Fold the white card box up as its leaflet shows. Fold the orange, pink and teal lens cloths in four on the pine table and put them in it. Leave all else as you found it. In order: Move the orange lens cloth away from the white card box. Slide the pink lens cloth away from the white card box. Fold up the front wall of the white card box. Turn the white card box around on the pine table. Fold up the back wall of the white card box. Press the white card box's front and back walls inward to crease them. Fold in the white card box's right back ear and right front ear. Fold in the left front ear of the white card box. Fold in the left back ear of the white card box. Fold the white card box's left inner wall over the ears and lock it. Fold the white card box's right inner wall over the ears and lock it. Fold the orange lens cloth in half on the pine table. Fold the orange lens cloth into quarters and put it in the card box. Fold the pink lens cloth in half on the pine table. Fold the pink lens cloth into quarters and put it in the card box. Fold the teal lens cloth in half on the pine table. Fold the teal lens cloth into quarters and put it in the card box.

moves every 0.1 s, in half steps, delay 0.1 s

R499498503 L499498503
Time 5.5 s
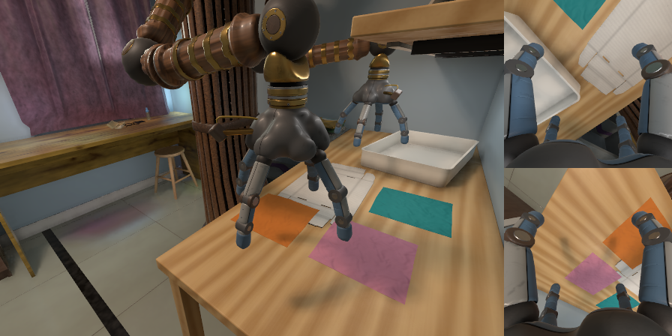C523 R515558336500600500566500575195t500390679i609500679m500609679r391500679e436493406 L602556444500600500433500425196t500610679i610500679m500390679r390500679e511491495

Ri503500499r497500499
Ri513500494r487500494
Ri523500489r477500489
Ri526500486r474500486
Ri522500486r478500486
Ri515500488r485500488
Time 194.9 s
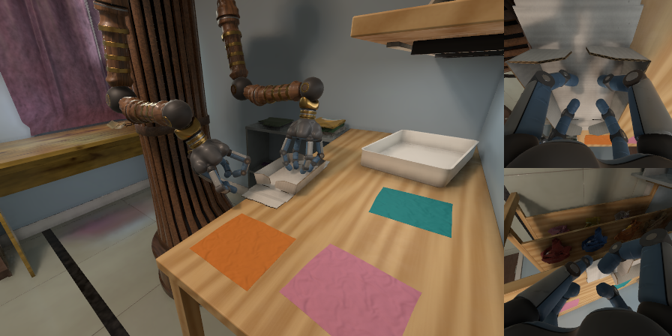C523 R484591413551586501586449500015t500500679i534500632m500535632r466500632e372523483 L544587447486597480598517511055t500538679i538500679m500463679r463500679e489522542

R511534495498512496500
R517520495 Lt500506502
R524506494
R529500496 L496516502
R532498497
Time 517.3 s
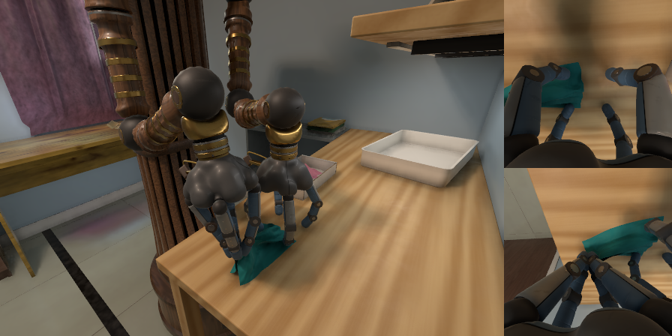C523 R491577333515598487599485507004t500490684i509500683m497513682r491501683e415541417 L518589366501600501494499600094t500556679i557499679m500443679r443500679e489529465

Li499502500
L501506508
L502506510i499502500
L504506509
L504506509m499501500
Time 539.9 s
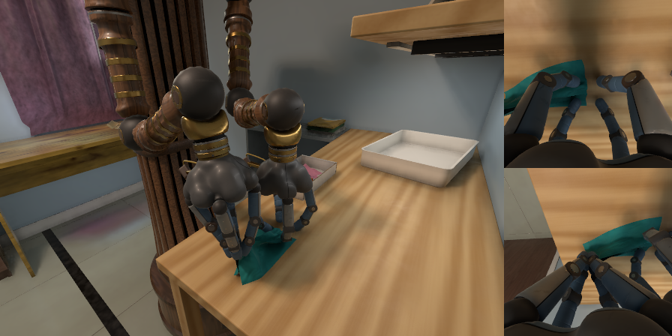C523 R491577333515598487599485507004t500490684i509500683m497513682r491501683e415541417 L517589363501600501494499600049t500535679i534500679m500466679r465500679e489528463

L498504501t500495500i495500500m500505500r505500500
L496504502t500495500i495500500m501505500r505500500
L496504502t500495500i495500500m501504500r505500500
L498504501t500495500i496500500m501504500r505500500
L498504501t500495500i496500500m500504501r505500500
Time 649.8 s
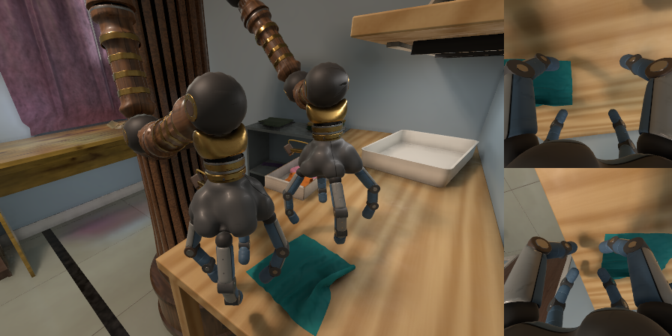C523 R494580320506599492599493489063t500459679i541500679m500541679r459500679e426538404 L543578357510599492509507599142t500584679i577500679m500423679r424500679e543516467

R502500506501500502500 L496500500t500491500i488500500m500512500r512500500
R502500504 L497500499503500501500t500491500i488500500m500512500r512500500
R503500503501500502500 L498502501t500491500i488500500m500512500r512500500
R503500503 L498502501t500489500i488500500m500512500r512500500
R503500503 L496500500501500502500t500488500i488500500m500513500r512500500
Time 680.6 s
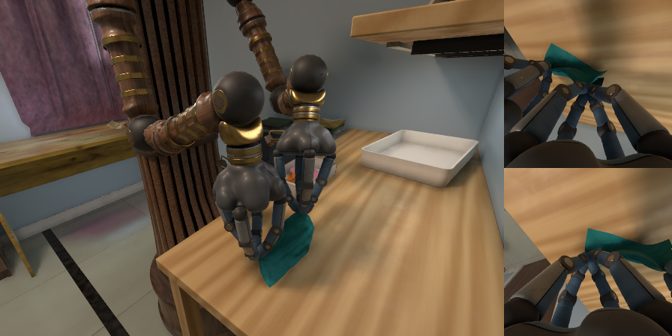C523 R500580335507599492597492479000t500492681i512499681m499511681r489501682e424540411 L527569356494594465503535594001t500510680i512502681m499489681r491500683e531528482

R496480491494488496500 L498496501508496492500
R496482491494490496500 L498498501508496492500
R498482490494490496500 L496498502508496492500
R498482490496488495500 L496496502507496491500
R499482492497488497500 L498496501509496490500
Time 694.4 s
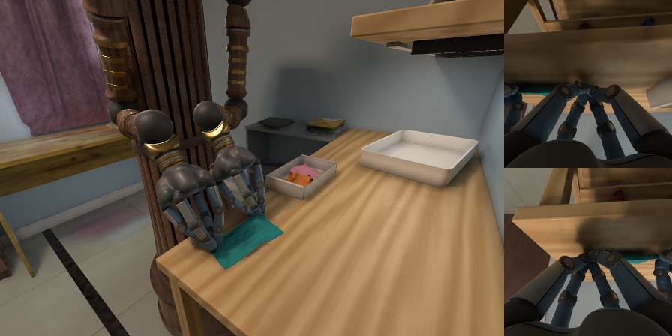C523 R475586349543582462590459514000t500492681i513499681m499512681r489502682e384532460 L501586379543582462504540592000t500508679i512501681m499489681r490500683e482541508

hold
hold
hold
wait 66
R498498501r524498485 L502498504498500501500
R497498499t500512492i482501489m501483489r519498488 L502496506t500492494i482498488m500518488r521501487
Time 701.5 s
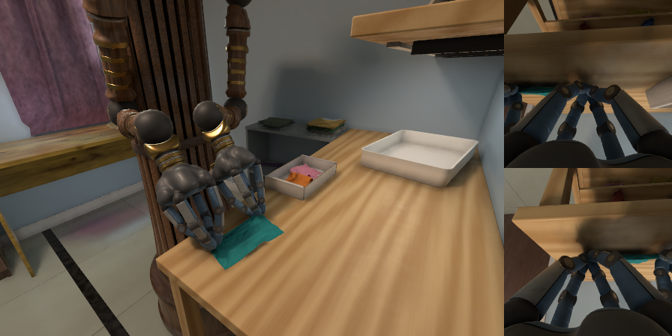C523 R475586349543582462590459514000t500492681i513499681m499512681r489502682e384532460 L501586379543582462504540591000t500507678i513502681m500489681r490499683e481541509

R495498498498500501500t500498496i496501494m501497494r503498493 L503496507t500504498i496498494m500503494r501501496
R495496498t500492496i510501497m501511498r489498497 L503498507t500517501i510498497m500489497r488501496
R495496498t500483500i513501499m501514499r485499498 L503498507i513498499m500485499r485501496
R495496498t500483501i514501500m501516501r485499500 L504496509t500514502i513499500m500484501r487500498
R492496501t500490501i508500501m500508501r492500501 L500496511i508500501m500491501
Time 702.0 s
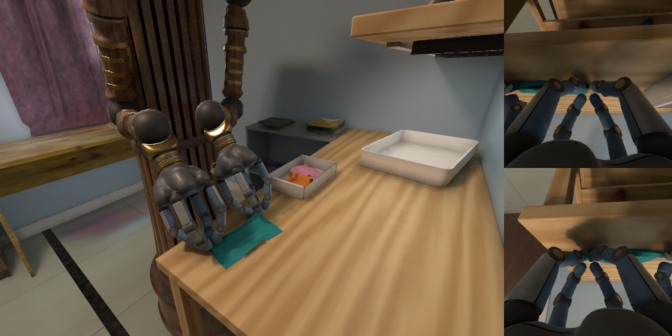C523 R474586348543582462590460515027t500477679i523500678m500523678r477500678e384532460 L502586380542582462504541591028t500524679i524500678m500477678r478500679e476540511

R488496503501500502500i503500501 L497496514501498502500i502500501m500497501
R485496506i500500501 L495496518
R483496507 L491496519503500503500m500501500
R479494511501500502500i499500500m500499500 L489494520503500503500
R477492512 L487492521503500503500
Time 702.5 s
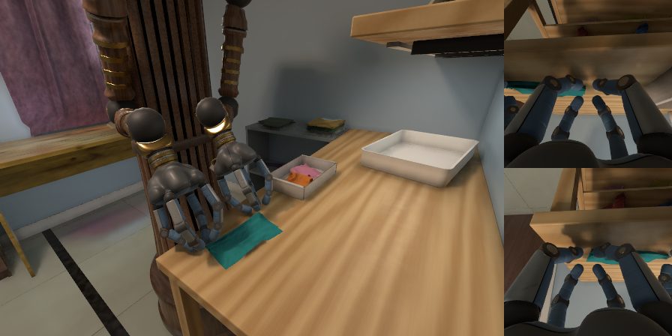C523 R469585349542583462591461514033t500474679i526500679m500526679r474500679e382531462 L501585384541584464502539592033t500526679i526500679m500474679r475500679e471540513

R478490514503500501500 L486492523504500505500
R478488514e480492504 L488488523504500505500
R481484511501500502500e481492502 L488482518
R486480508 L491480515501500502500
R492478506 L497478512501500502500
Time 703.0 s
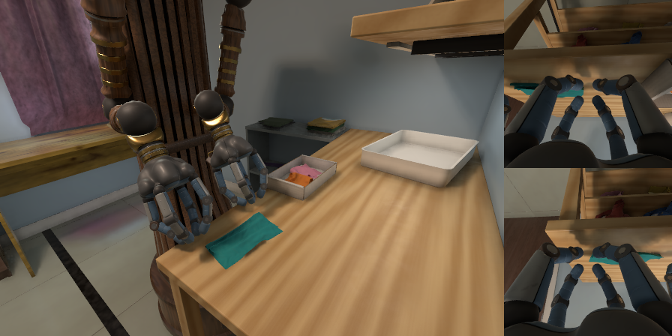C523 R464581352541584463591461514032t500474679i526500679m500526679r474500679e378529464 L497581389538586466502537593032t500526679i526500679m500474679r475500679e466539516

R495478504 L498480510
R497486503501500502500 L498486505
R499494503
hold
hold
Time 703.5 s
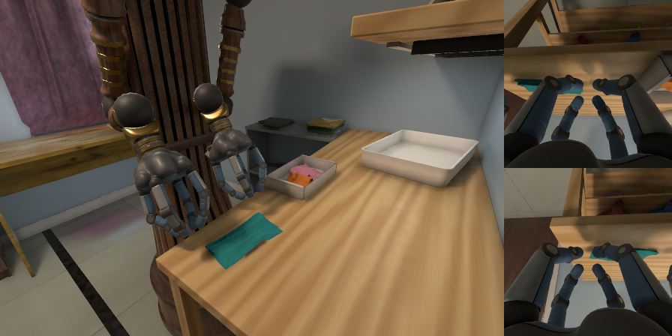C523 R463579352540584464592462514032t500474679i526500679m500526679r474500679e378529464 L497579390538586466501536593032t500526679i526500679m500474679r475500679e466538516

R501498502 L501498502
R501488502e500490500 L501488502e503490497
R501472502e500474500 L501472502e503474497
R499458503e500460500 L501458502501500502500e501462497
R499450503e500458500 L499450503e502458495
R501448502e500458500 L499448503500500500500e503460497
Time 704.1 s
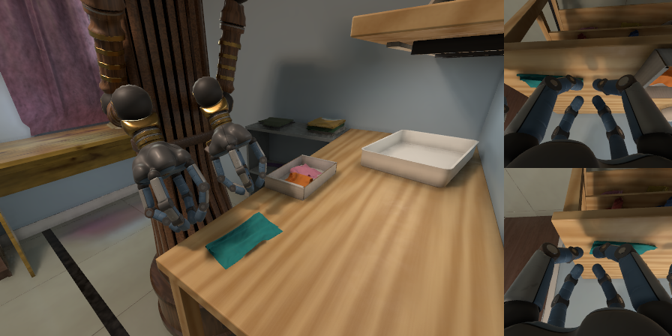C523 R463572352540584464592462514032t500474679i526500679m500526679r474500679e378522464 L497572390537587466501536593032t500526679i526500679m500474679r475500679e466531515

R501454502e500460500 L501454502e502460499
R501460502e500460500 L501460502e500460500
R499468503e498458501 L501468502e496458502
Re499470503 Le496470502
hold
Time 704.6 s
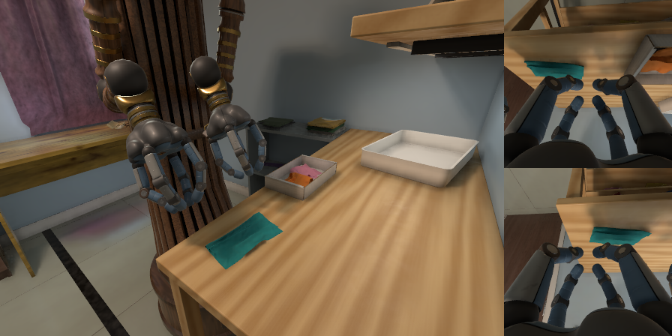C523 R463561352540584464592462514032t500474679i526500679m500526679r474500679e378511464 L497561390537587466501536593032t500526679i526500679m500474679r475500679e466521515

R501498502
hold
hold
R497498497 L508498508501504502500t500502500i502500500m500498500r498500500
R492498491501500502500 L514498513503508503500t500507500i508500500m500493500r492500500e506502508
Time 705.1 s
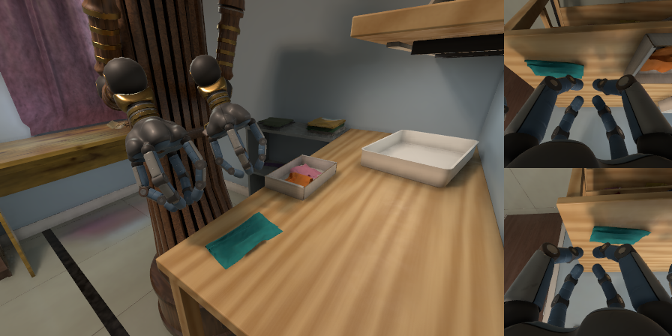C523 R463561352540584464592462514032t500474679i526500679m500526679r474500679e378512464 L497561390537587466501536593032t500526679i526500679m500474679r475500679e466521516

R490496487503500503500 L518498516503510503500t500513500i513500500m500487500r487500500e513502510
R491496484503500503500 L520496515502510504500t500516500i517500500m500483500r483500500e511502510
R488498481504500505500 L524498516504512505500t500517500i518500500m500482500r482500500e503500507
R485498480 L525498518505514507500t500517500i519500500m500481500r481500500e498500505
R484498479502500506500 L528498519505514507500t500518500i519500500m500481500r481500500
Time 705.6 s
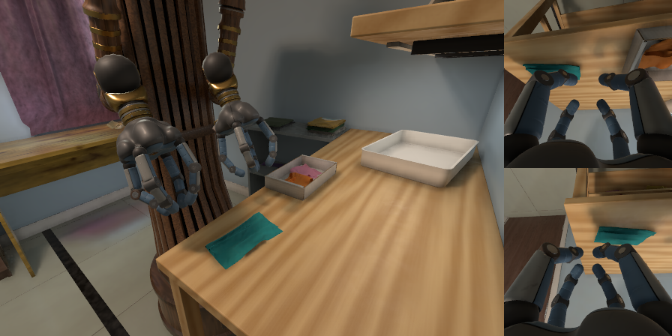C523 R460561347538586466593464512032t500474679i526500679m500526679r474500679e381514459 L502561394530589466510533594072t500546679i545500679m500455679r455500679e467521519

R483498477502500506500 L528498520505514507500t500518500i519500500m500481500r481500500
R483496475504500505500 L531498521505516507500t500515500i516500500m500484500r484500500
R483496475504500505500 L532498523505516507500
R483496475505500507500 L534498524505516507500
R482498473505500507500 L537498525507518506500
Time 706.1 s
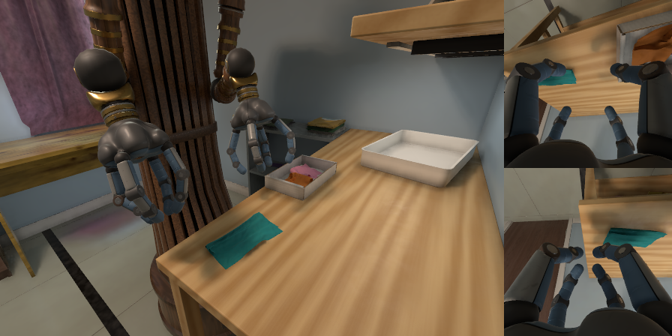C523 R455561340534589470594468512032t500474679i526500679m500526679r474500679e386518452 L510561399519592466522529593118t500569679i569500679m500432679r432500679e468521519

R482498473504500505500 L537498525507518506500
R479496472504500505500 L537498525505518507500
R479496472505500507500 L537498525503518507500
R480498474503500507500 L538500527503518507500
R482496473503500507500 L538502527503518507500
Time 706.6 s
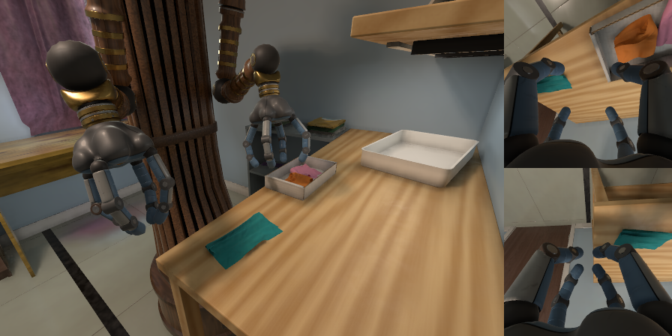C523 R450561332530592474595472510032t500474679i526500679m500526679r474500679e392521444 L520561405508594468537527589119t500569679i569500679m500431679r431500679e472522518

R482496473505500507500 L538502527501518508500
R482498473504500505500 L540504526501518508500
R483498475504500505500 L538506527501518508500
R482496477504500505500 L535506526501516506500
R483496477502500506500 L536506524501516506500
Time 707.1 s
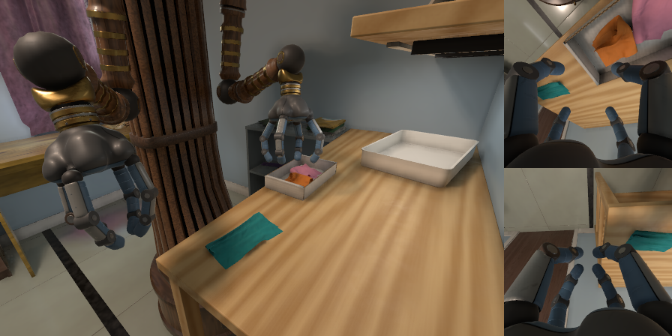C523 R444561324525594478597476510032t500474679i526500679m500526679r474500679e398523435 L530562412495595469550529582119t500569679i569500679m500431679r431500679e477523516

R484496479502500506500 L534506524501516506500
R485496480502500506500 L532506523501514506500
R488498481502500506500 L531506521502512506500
R488498481504500505500 L528504519502512504500
R487498484 L523504518500510504500
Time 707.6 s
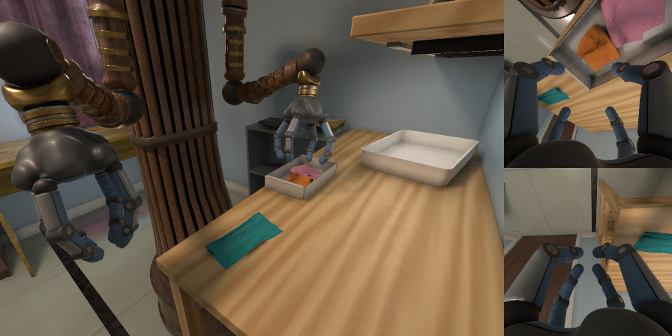C523 R440561318521596481598480509032t500474679i526500679m500526679r474500679e404524428 L539564417486595471559531574119t500569679i569500679m500431679r431500679e483524513

R491496489501500502500 L520504515500508504500
R494498496 L513502510
L504500505500502500500
hold
hold
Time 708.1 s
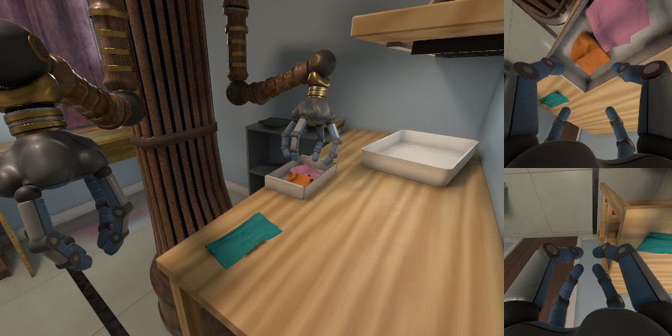C523 R438560316520596483598481509032t500474679i526500679m500526679r474500679e405524426 L543565419482594472562533571119t500569679i569500679m500431679r431500679e486524513

L499498503i501500500r499500500
Lt500506501i512500501m500494501r489500501
Lt500519503i529500500m500481503r468500500
Lt500531502i561500487m500470502r448500494
Lt500530499i559500481m500468499r444500484
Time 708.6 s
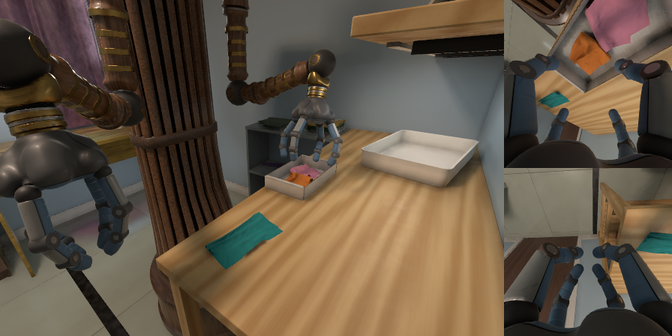C523 R438560316520596482598481509032t500474679i526500679m500526679r474500679e405524426 L543565419482594472562533571156t500588682i600500679m500413682r400500680e486524513

Li541500483m500477497r461500484
Lt500512497i521500486r478500486
Li510500492r486500489
hold
L499500503t500493500m500502500
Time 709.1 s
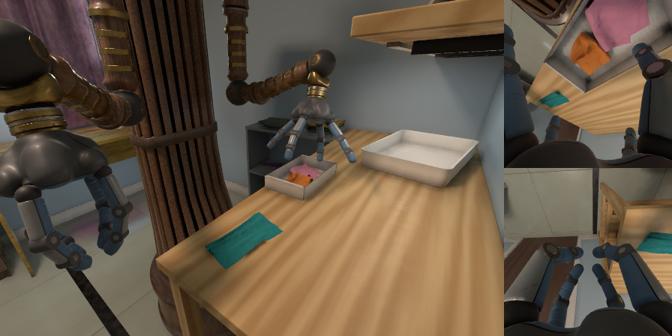C523 R438560316520596482598481509032t500474679i526500679m500526679r474500679e405524426 L543565419482594472562533571196t500611678i645500658m500390679r356500659e486524513

L502506504t500485500m500508500
L504510505501500502500t500487500m500512500
L504514505502500504500t500491500m500511500
L506516504502500504500t500495500m500511499
L506520504502500504500t500496500m500504500
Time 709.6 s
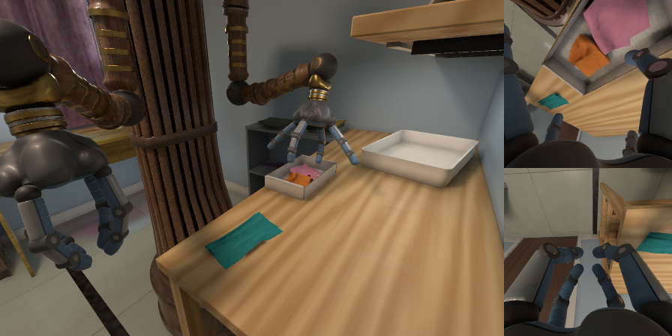C523 R438560316520596482598481509032t500474679i526500679m500526679r474500679e405524426 L544568420480594473562533571170t500594679i646500657m500405679r354500658e487524512

L506520504502502504500t500496500m500504500
L504522505t500503500i500500501m500504500r501500500
L502522506501500502500t500499501i496500504m500512501r504500504
L500522504t500499500i500500501m500501500r499500500
L501520502t500496500m500504500r499500500
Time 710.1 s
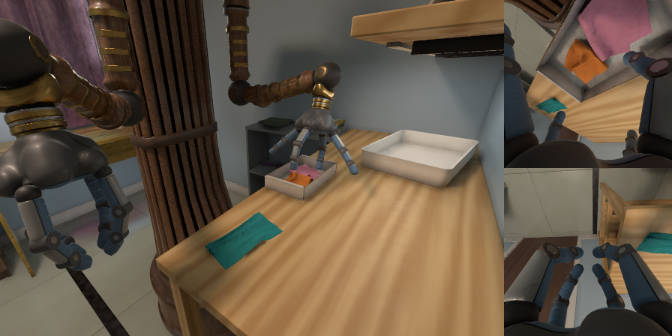C523 R438560316520596482598481509032t500474679i526500679m500526679r474500679e405524426 L544575420478594474561534571158t500592680i644500659m500415680r356500659e488524512

L501520502500500500500m500496499r498500498
L499518503
L499516503i501500499
L499512503m500498500r497500497
L501506502
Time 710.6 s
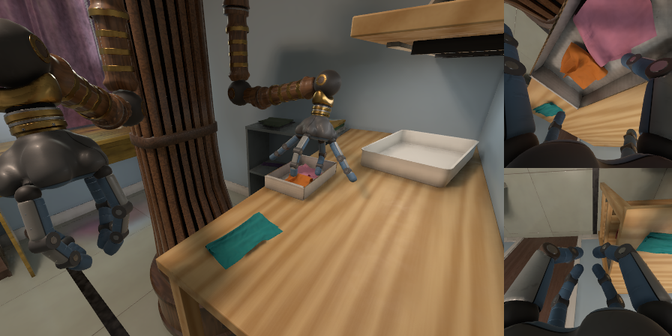C523 R438560316520596482598481509032t500474679i526500679m500526679r474500679e405524426 L544580420477594475561534571159t500590679i644500659m500411679r357500660e488524512

Li502500498
hold
hold
L497502503
L496506506i503500497
L498506505
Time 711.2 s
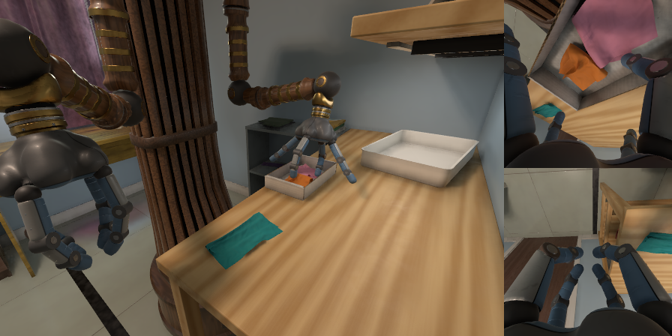C523 R438560316520596482598481509032t500474679i526500679m500526679r474500679e405524426 L544581421478594475561534571160t500589679i644500660m500410679r356500660e487524512

L500504504
L499504503
L499504503
Lt500502499
hold
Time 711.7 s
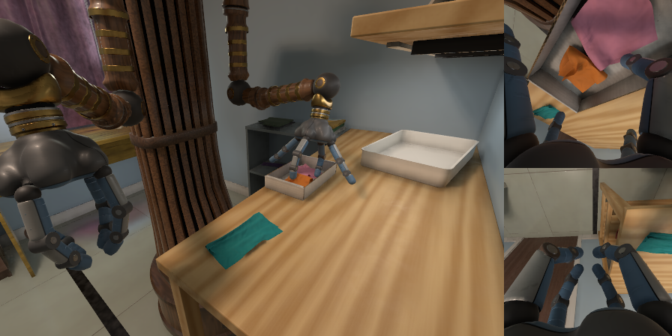C523 R438560316520596482598481509032t500474679i526500679m500526679r474500679e405524426 L544581421478594475561533572159t500588679i644500660m500410679r356500660e487524513

hold
Lt500503500
L502502504
L503502507t500503500
L506504508
L508502508t500504500
L508502509t500505500
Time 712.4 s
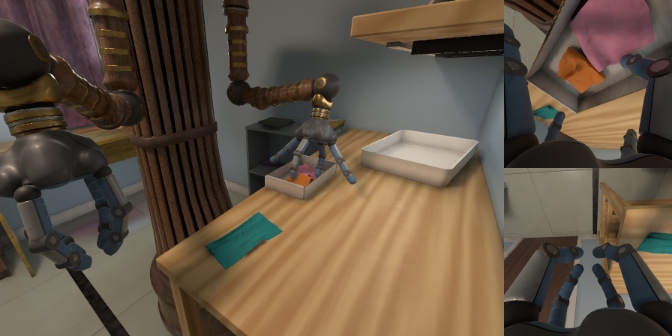C523 R438560316520596482598481509032t500474679i526500679m500526679r474500679e405524426 L545581422478594475561533572158t500588679i644500660m500410679r356500660e487524513

L508504509t500505500
L507504510
L507504510t500506500
L505504507
hold
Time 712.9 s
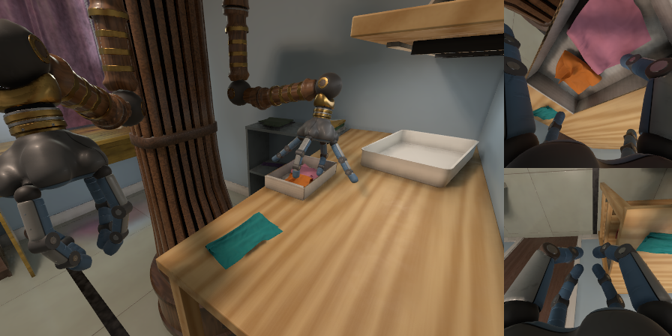C523 R438560316520596482598481509032t500474679i526500679m500526679r474500679e405524426 L547581423479595475561533572158t500588679i644500660m500410679r356500660e487524513

L502504504t500507499
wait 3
Lt500512499m500495500
Lt500518498m500489500
L500502504t500524497m500484500
Lt500523497m500485500
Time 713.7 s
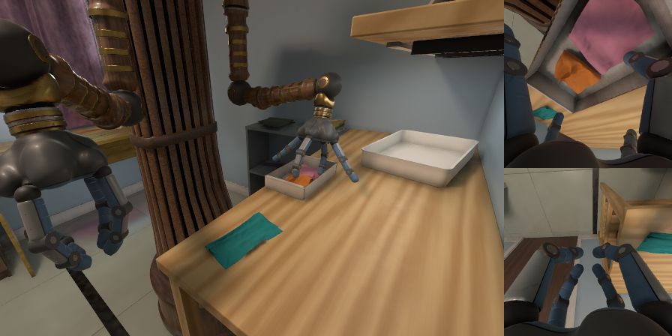C523 R438560316520596482598481509032t500474679i526500679m500526679r474500679e405524426 L548581423479595476562532572182t500601679i644500660m500400679r356500660e488524512

Lt500514498
Lt500508499m500496500
Lt500505499
L500506504t500502499
L500506504
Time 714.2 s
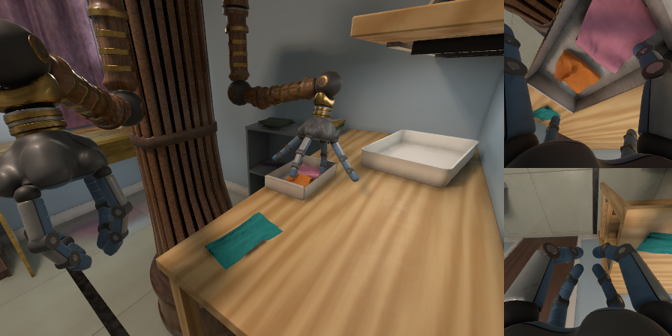C523 R438560316520596482598481509032t500474679i526500679m500526679r474500679e405524426 L548580423480595477562531572196t500612678i644500660m500390679r356500660e488524512

L502504504
Lt500501500
hold
L499502503t500500501
hold
hold
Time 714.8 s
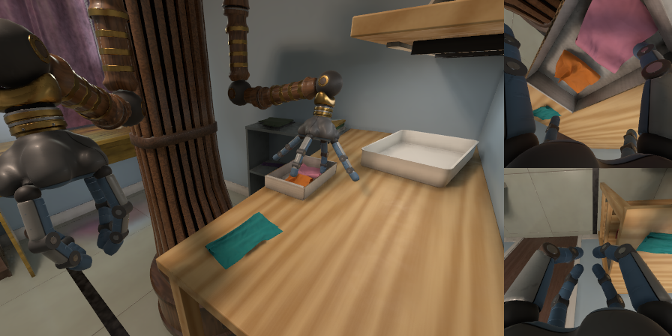C523 R438560316520596482598481509032t500474679i526500679m500526679r474500679e405524426 L548580424479595476562532572196t500611679i644500660m500390679r356500660e488524512

L501504502t500499500
hold
L501502502
L501502502
hold
L501504502
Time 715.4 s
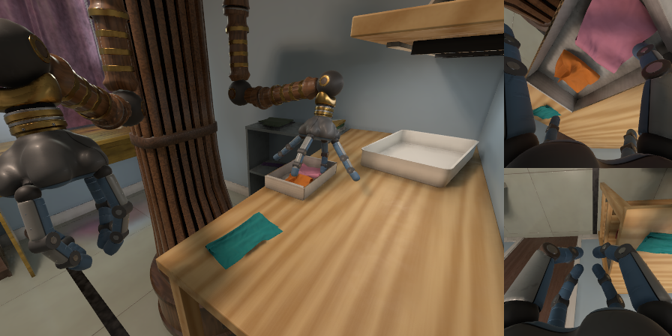C523 R438560316520596482598481509032t500474679i526500679m500526679r474500679e405524426 L548580424479595476561532572196t500610679i644500660m500390679r356500660e488524512

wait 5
L501504502
L502504506
L505504507
L505504507
hold
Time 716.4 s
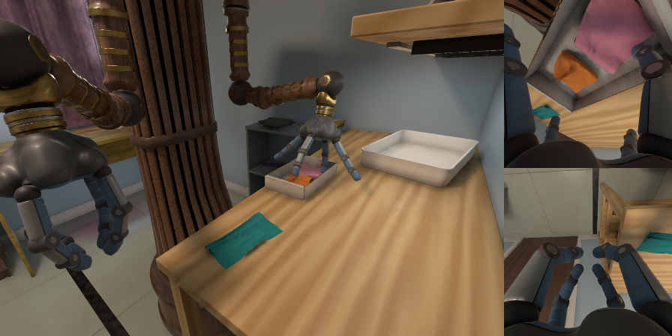C523 R438560316520596482598481509032t500474679i526500679m500526679r474500679e405524426 L549580424479595476561532572196t500608679i644500660m500390679r356500660e489524512

hold
L500504504
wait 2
Lt500503499
hold
L499498503498500501500
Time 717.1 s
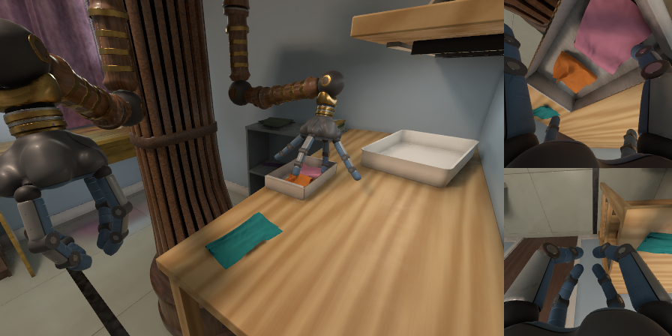C523 R438560316520596482598481509032t500474679i526500679m500526679r474500679e405524426 L549580424479595476561532572196t500608679i644500660m500390679r356500660e489524512

L499498503497500503500
L501494502t500501500
L501486502
L501480502t500499500
L500472500
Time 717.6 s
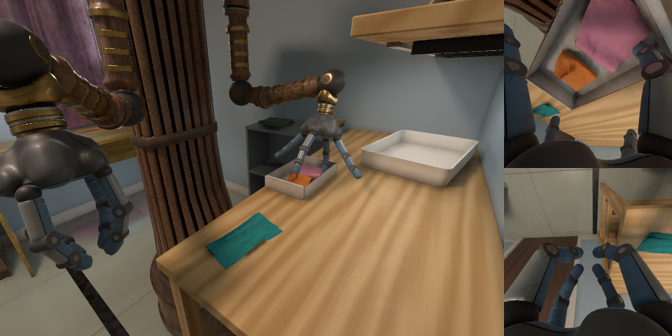C523 R438560316520596482598481509032t500474679i526500679m500526679r474500679e405524426 L550577424478594475561534572196t500610679i644500660m500390679r356500660e489524512

L499464498
L497458497
L495454498
L494452496
L494462496
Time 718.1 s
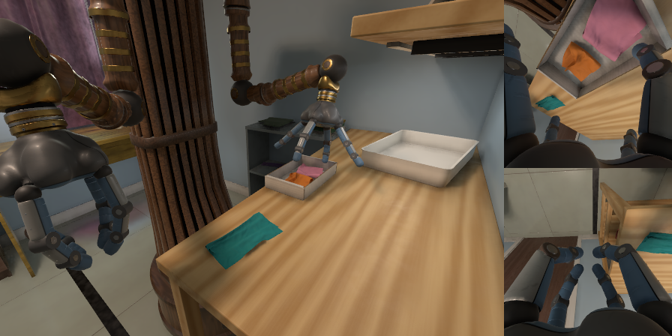C523 R438560316520596482598481509032t500474679i526500679m500526679r474500679e405524426 L549566423478594475561534572196t500610679i644500660m500390679r356500660e491524511

L497482499
hold
hold
hold
hold
L493498494t500494500i502500498m500506500r498500498
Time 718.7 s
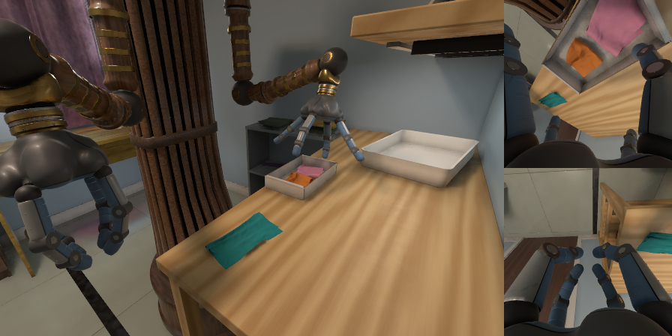C523 R438560316520596482598481509032t500474679i526500679m500526679r474500679e405524426 L549564423478594475561534572196t500610679i644500660m500390679r356500660e492524511

L487498486501502497500t500488500m500511500
L483498481t500488500m500512500
L481496480503502497500t500491500m500511500
L479496476t500494500m500511500
L478498475503502497500t500495500m500511500
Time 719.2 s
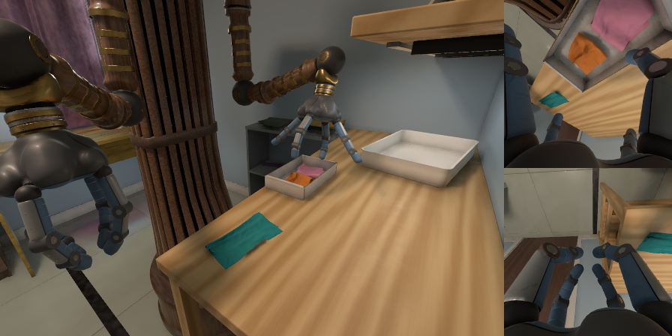C523 R438560316520596482598481509032t500474679i526500679m500526679r474500679e405524426 L545563418479595477563531571171t500595679i643500661m500405679r357500661e493524510

L478498475503502497500t500495500m500511500
L476496474503502497500t500493500m500511500
L475498472503502497500t500492500m500511500
L472498471503502497500t500492500m500511500
L474498470503502497500t500492500m500512500
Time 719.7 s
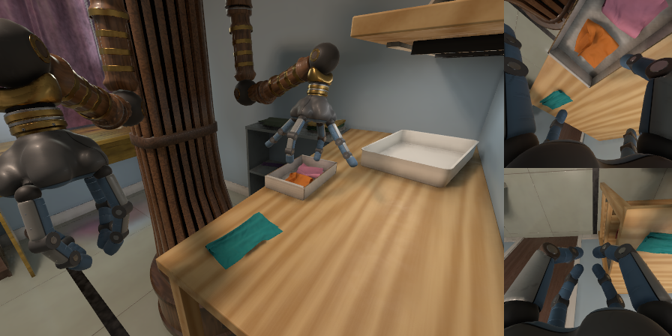C523 R438560316520596482598481509032t500474679i526500679m500526679r474500679e405524426 L538563410482596480565527571143t500585679i642500661m500422679r357500661e496524507

L473496468502502495500t500492500m500512500
L471498467502502495500t500492500m500512500
L471498467503502497500t500492500m500512500
L470498465505502496500t500492500m500512500
L470498465505502496500t500489500m500512500
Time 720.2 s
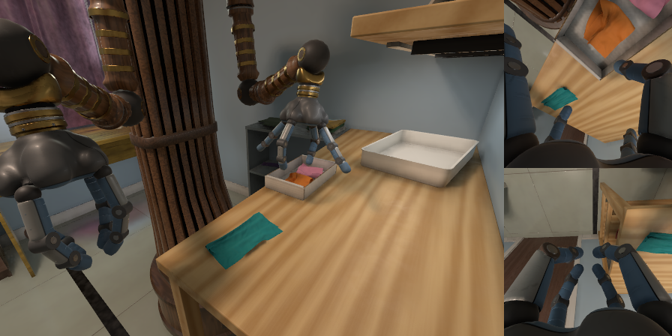C523 R438560316520596482598481509032t500474679i526500679m500526679r474500679e405524426 L531563401486598484567521571113t500572679i642500661m500439679r357500661e501523503

L470498465503502497500t500488500m500513500
L470498465502502495500t500488500m500513500
L469498463502504495500t500488500m500512500
L469498463503504497500t500488500m500506500
L470498465503502497500t500488500m500504500
